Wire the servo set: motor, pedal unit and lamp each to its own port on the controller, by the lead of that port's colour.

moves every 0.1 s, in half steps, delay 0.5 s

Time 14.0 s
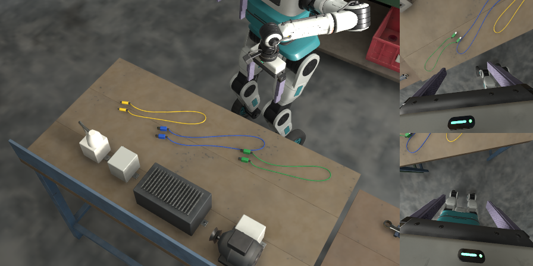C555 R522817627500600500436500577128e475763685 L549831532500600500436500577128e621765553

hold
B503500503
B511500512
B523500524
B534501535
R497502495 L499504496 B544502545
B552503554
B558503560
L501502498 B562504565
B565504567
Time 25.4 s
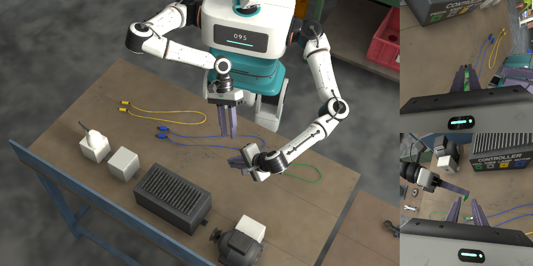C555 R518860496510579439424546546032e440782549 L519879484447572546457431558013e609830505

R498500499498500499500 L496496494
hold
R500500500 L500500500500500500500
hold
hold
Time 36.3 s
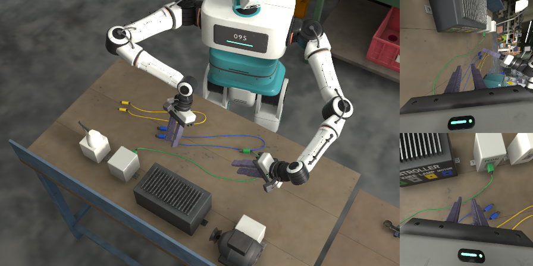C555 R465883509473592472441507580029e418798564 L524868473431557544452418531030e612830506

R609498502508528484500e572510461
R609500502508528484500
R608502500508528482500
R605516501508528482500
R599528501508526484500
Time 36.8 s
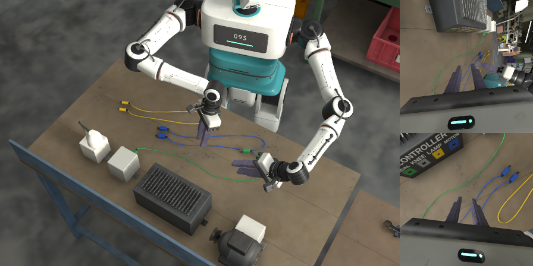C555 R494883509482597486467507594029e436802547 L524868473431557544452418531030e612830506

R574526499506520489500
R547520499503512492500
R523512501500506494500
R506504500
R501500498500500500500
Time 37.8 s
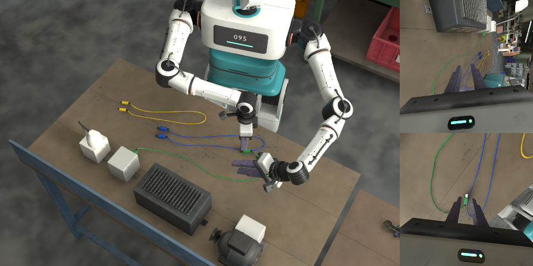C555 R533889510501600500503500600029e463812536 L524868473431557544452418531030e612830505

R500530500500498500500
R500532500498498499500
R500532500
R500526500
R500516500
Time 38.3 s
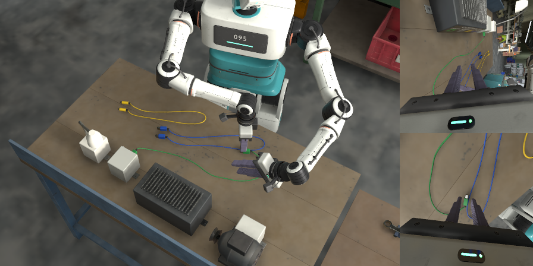C555 R533892510500600500502500600029e463813536 L524868473431557544452418531030e612830505

R500508500
hold
hold
R500500500500500500470
hold
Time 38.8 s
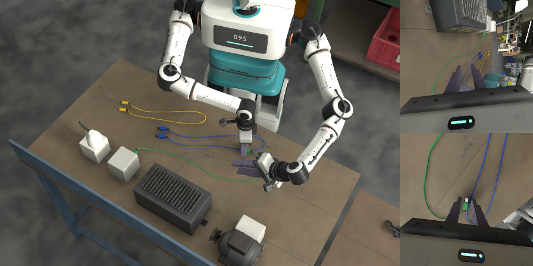C555 R533900510500600500501500600029e464818536 L524868473431557544452418531030e612830505

hold
hold
hold
hold
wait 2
R498478499498496499500
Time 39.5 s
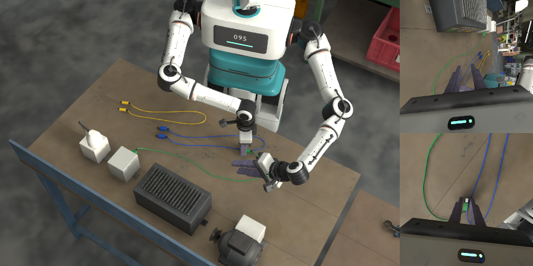C555 R533900510500600500501500600013e464818537 L524868473431557544452418531030e612830505

R495456496494492498500
R478450491487486496500
R458456486481480494500
R441464482479478493500
R433472480479476493500 L497500501500500500503
R431476479477474492500 L487502513497498503500
R431476479477474492500 L472504527493496508500
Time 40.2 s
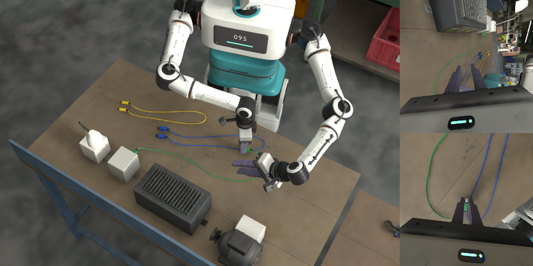C555 R532896509501600497498503600012e462815537 L524868473431557544452418531030e612830505

R431476479477474492500 L456504542488492511500e539518521
R431476479477474492500 L444506555485490514500e544520527
R430476481477476492500 L440506560482490515500
R430476481477476492500 L438506560482490515500
R431476479477474492500 L438504560484488516500
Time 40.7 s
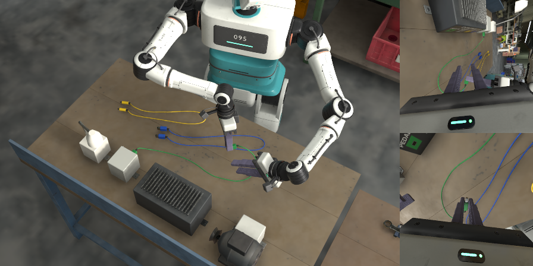C555 R517886505510597478478524595012e440809544 L522869474430557543452418531030e613831506

R433476480479476493500 L441504558484490516500
R450480486483482494500 L455500546487492513500
R467488491489488496500 L471500530492496510500
R485494495494494500500 L487502515496498505500
L494500504
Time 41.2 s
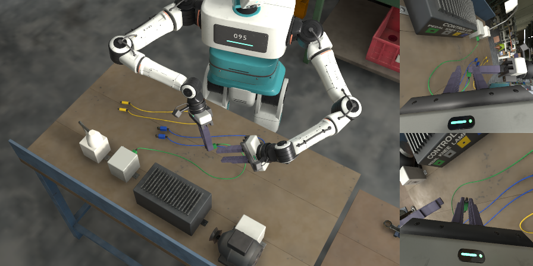C555 R498879499525589462459545579012e417808563 L508870488420553529460418540033e623837512

R500500500
hold
hold
hold
hold
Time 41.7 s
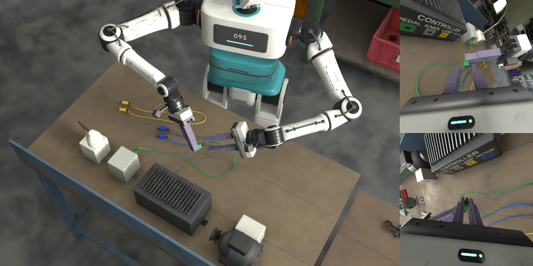C555 R486875496535582454450558565012e408809578 L497871499414547518465418545033e625841516

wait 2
L484510503
R501500503501498498500 L468518506
L464520507e472506491
R498500499500500500500 L468518506
L480512504
L489506503
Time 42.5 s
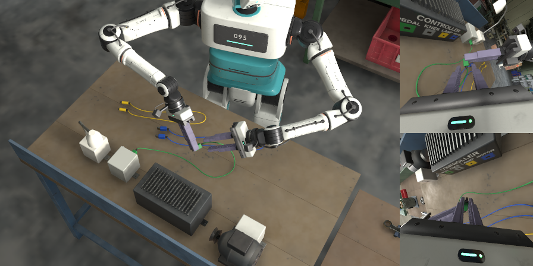C555 R486875496534582454450557565012e408808578 L497871499414547518465418545033e625841516

L496502501
hold
hold
L500500500498500499467
hold
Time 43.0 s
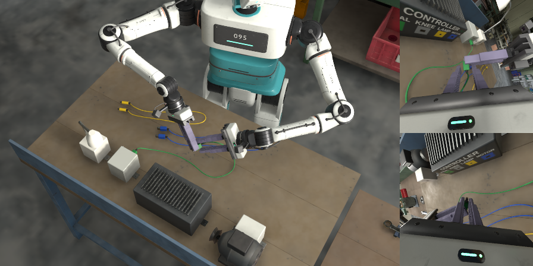C555 R486875496535582455450557565012e408809578 L489875500414547518465418545033e618844514

hold
hold
hold
hold
hold
hold
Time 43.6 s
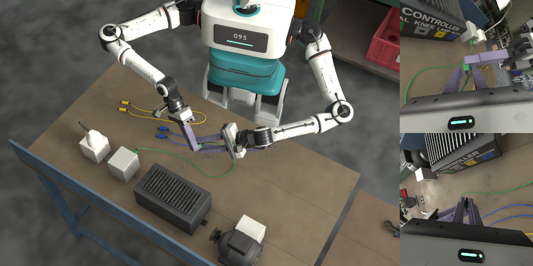C555 R486875496535582455450557565012e408808578 L489875500414547518465418546031e618844514

R500500500500500500517
hold
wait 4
R496490505
R489472515
R477464526502504501500 L502502494499500497500
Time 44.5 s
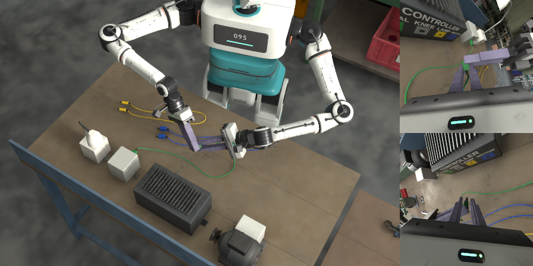C555 R486875496535582455450557565030e408808578 L489875500414547518465418546017e618844514

R465470535508510503500 L506504487494496494500
R458490539516516503500 L512508477486494485500
R454514537520524504500 L520512466480490479500
R453530535523528508500e497492509 L522514459477488475500
R453534535523528508500e498492506 L523514457477488473500
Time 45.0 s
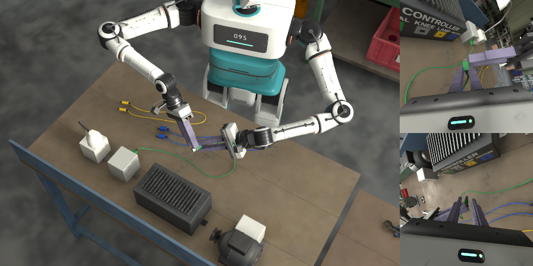C555 R484871498535582454450557565029e407807580 L489876500414547518465418546017e618844514

R453534533523528506500 L523512457477488473500
R453534535523528506500 L525512458477488473500
R454532537523528508500 L525512458477488473500
R454532537523528508500 L525510458477488473500
R454532537523528506500 L525510458475488473500
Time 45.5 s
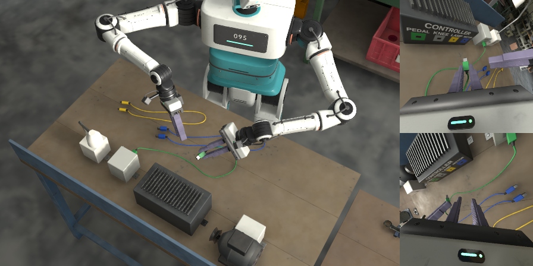C555 R472873509523590462463544582029e404804587 L493879492422563502448434555017e618837510

R454530537523528506500 L525508456475488473500
R455528536523528508500 L525512458477488473500
R455528536525528508500 L522514459478488476500
R462524532521522507500 L513524462480490479500e463492490
R473516525513516504500e503496497 L501536465483492482500
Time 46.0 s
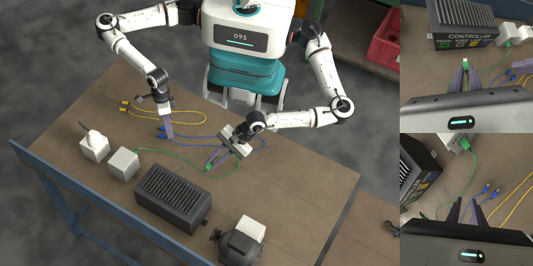C555 R459882519510597479485523596029e404805588 L500882480441578479428462559017e614830506

R485508514508510503500 L497538472488494485500
R494502504504504501500 L496530482492496491500
L497520489495498496500
hold
hold
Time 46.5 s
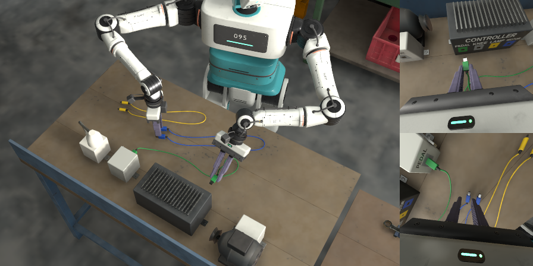C555 R448889528501600498509502600029e404806589 L505887469463582457417492556017e606827503

hold
L486500491
L473502480
L475500479
L485498482
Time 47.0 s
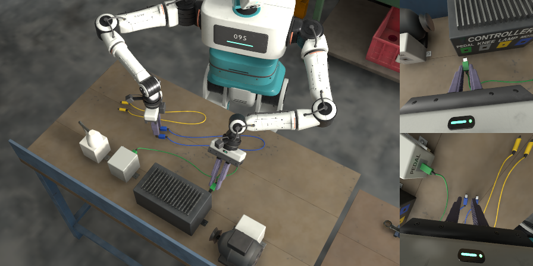C555 R447890529500600500512500599029e404805588 L504892465469582451416500554017e599829503

L490498484
L490500484
L489498484498500499500
L489496482
L490494480497500501500
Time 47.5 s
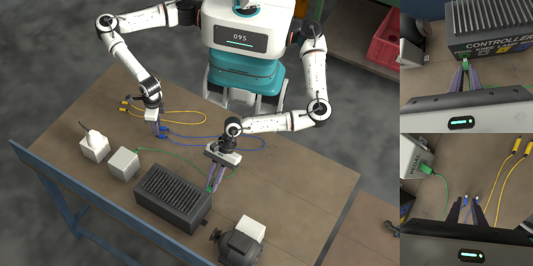C555 R447890529500600500512500599029e404805588 L499892461469582452416500554017e595829503

L490490478494500504500
L491486476492500504500
L489482469492500504500
hold
L490482467490500505500
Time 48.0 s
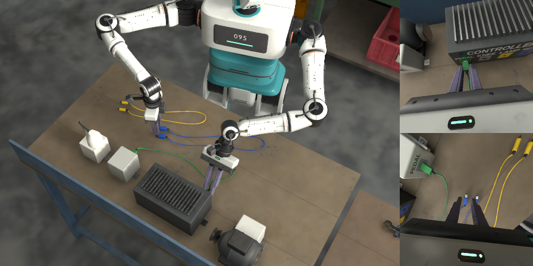C555 R447889529500600500512500599029e404805588 L497892458470582452416500554017e591829503

hold
hold
L493490483495500503500e499490497
L497498495500500500500
L499500502
L503500505
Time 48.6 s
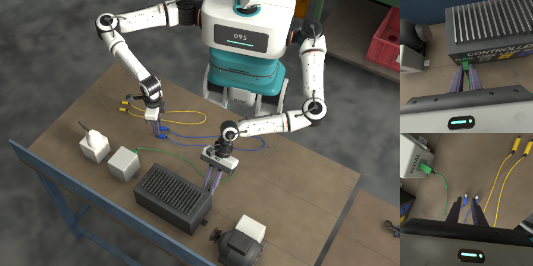C555 R447889529500600500512500599029e404805588 L497892457470582452415500553017e590829503

hold
hold
R500510500 L501500503
R500520500 L499500502
R502524501
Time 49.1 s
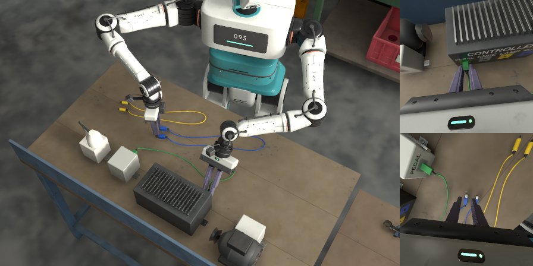C555 R447890529500600500512500599029e404805588 L497892457470583452415501553017e591828503

R500526500
R500530500
R500532500
R501526498
R502516501
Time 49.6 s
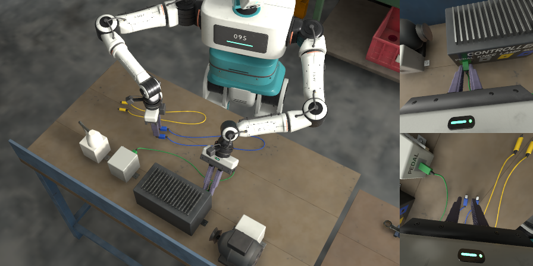C555 R447892529500600501512499599029e404806588 L497892457470582452415500553017e591828503

R500506500
hold
hold
R500500500500500500470 L500500500500500500513
hold
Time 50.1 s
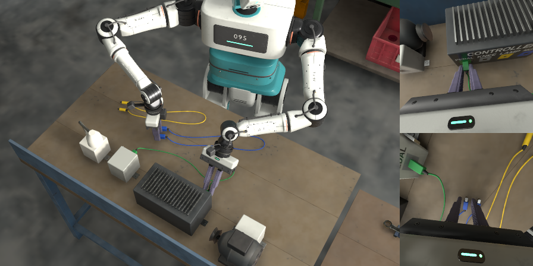C555 R447900529500600501512499599029e405809586 L497892457470582452415500553017e591828503

hold
hold
hold
L500498500
hold
hold
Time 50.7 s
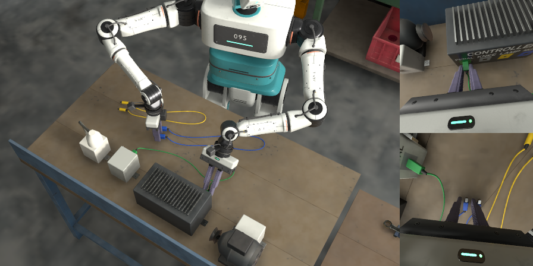C555 R447900529500600500512500599024e405809586 L497892457470582451415500553017e591828503

hold
R500478500496496501500 L507482511
R506456496492492499500 L515462524502500501503
R523450480485486495500 L524450535506504506500
R543456466479480493500 L528452543513508513500
R558468452475476492500 L528462543519510519500
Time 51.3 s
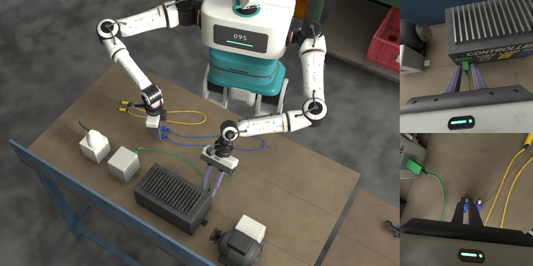C555 R447900529500600500512500599012e405810586 L497892458470582452415500553030e591828503

R566476446473476491500 L528472543522514522500
R568480447473476493500e508496475 L528476543523516525500e580498518
R568480447473476493500 L525474544525514527500e579496522
R568478447473474491500 L525472544525514527500
R568478447473474491500 L528472543523514525500
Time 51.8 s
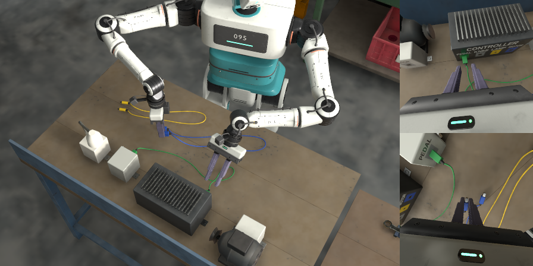C555 R453890524504599487499513599012e404807589 L502882466462583458418491556033e600825502

R568478447473476491500 L528472543523516525500
R570480447473476491500 L526474542525516527500
R570478447472474491500 L520478542525514527500
R569478449473474493500e513506473 L510484539523514525500
R568476449473476493500 L489498526517512518500
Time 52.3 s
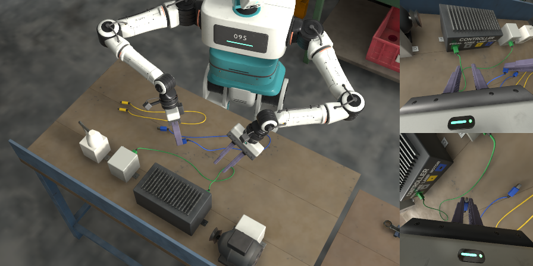C555 R472884509517592466478538590012e406807582 L510874478439577483432460561033e622825507

R567476451473476491500 L477512511511508512500
R552484463479482493500 L481512506506504506500
R533488477487488496500 L492504504
R515492488492494497500
hold
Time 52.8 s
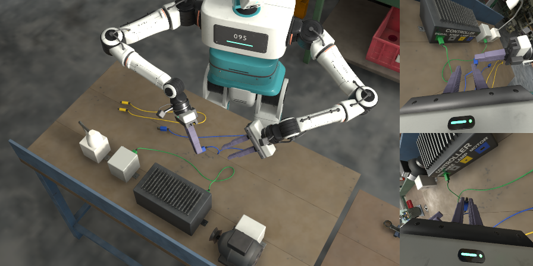C555 R491878494533580449462560570012e410810575 L515868489422562507452433557033e635828516

hold
hold
L487510502499500502500
L472520503
L467522504
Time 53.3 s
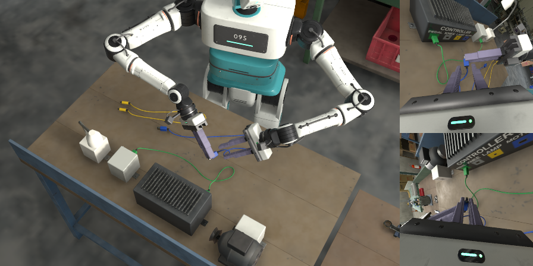C555 R501875487543571444457571556012e413813569 L512870490420558511457429556033e633832516

L471520505498500499500
L480514504
L489508501
L496504501
hold
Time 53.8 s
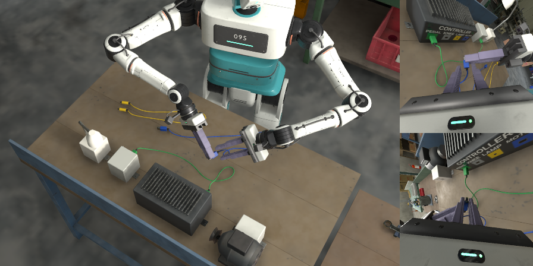C555 R501875487543571444457571556012e413813569 L508873490419558511457429556033e631833515

hold
L500500500500500500467
hold
hold
hold
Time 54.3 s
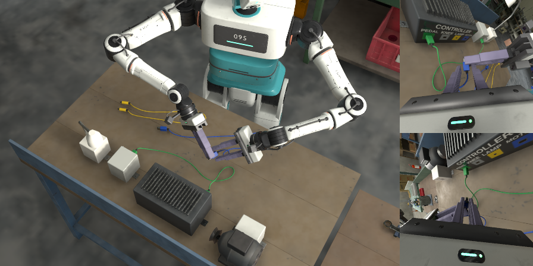C555 R501875487543571444457571556012e413813569 L504876491419558511457430557033e627835514

hold
hold
hold
hold
R502500501500500500517
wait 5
R494492506
R485476518
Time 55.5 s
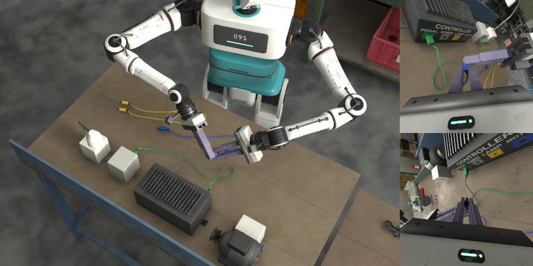C555 R501875487543571444457571556012e413813569 L504876491419558511457430557017e627835514

R470468532504502501500 L509500490499498497500
R458472545509508503500 L523504474494494494500
R449488551516514503500 L543510453487492487500e519472500
R445508551522520505500 L562514434482488479500
R443522551525524508500 L573514421479486474500
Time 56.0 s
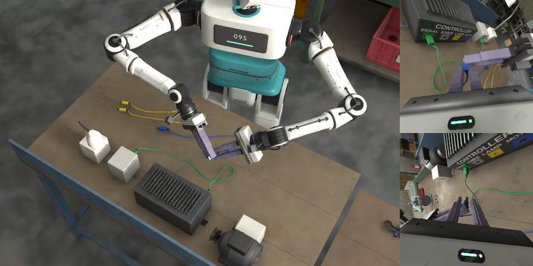C555 R501874487543571444457571556029e413813570 L504876491419558511457430557017e627835514

R445526551527524509500e491484520 L576516418477486473500e510484501
R445526551527524507500 L578516418477486475500e518476504
R443524551527524507500 L580516419477484475500e518470502
R445524551527524509500 L578512418477486475500
R445522551527524509500 L578512418479486474500
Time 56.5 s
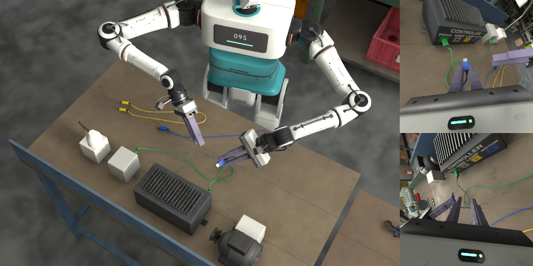C555 R489870499536577448462563567029e407807581 L513877481425566500447439559017e631830514

R444522553527524507500 L573514421478486476500
R444524553525524506500 L567518425478486476500
R444524553525524508500 L549526436480486479500
R444524553527524509500e498494512 L521536450485490482500
R446528554527524507500 L503540465487492487500
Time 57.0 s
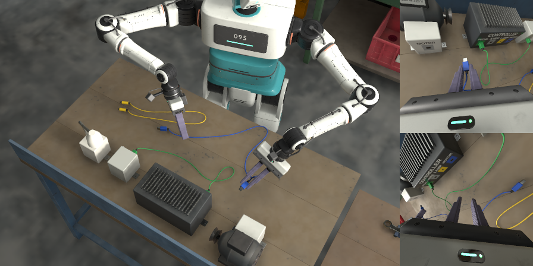C555 R474876513519591462476542588029e404805587 L534881459443579476428467561017e636824515

R447532552527524507500 L497532478490494491500
R453528546523522508500 L495518490
R466520533517516506500
R481512519509508503500 L500502500
R493506508
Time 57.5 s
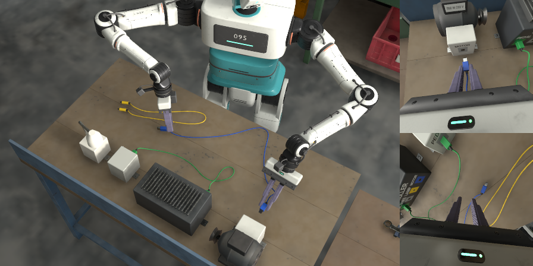C555 R459883528506598483496518598029e403804593 L548888440464582456417494556017e633824513

hold
hold
hold
hold
hold
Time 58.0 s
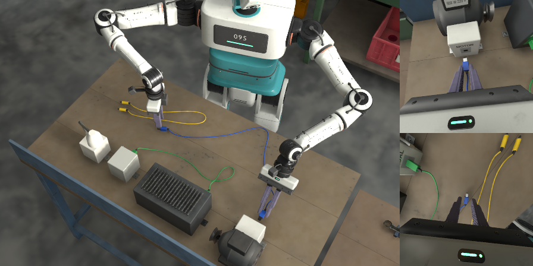C555 R448889539500600500512500599029e402806596 L548892437469582452416500554017e630827512

R501498498
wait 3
L489500490
L477500480e472496484
L476500477499500497500
L485498480
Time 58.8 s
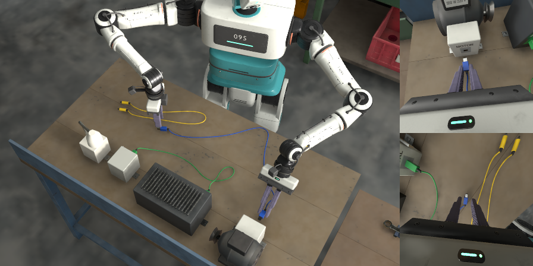C555 R448889539500600500512500599029e402806596 L548892437469582452416499554017e630827512

L490498484
L490498484499500502500
L490500484
L489496482497500501500
L487492481
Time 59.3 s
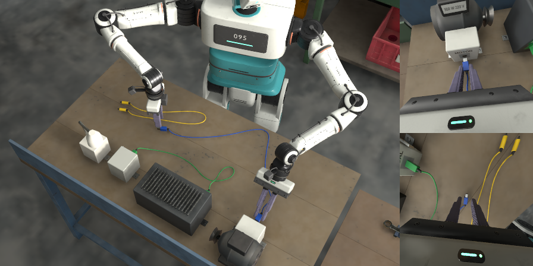C555 R448889539500600500512500599029e402805596 L543893433470582451416501554017e625826509

L484488478494500504500
L485482476492500506500
L484480473492502506500
L482478473492502506500
R498502499
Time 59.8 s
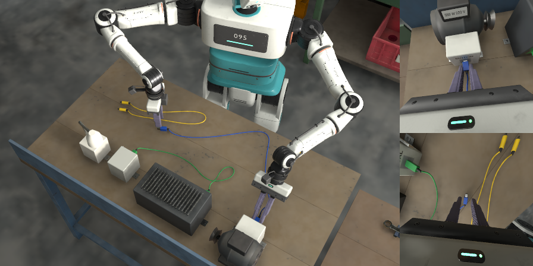C555 R448889539500600500512500599029e402805596 L542892430470582452416500554017e621827508

hold
L480478472
L481480475
R499502496 L490488484494502504500
L497496495497500501500
L502498501498500499500
